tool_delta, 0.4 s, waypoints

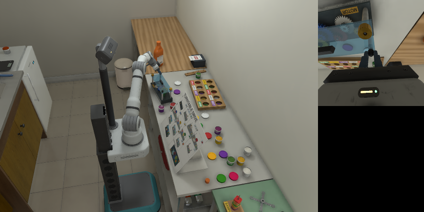R 25 1314 1906, 48 86 15, -29 -1 96, 15. Base. Camera 1462, 1 67 74, 100 -1 0

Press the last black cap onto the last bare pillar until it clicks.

R510500515500501500492 B500500500
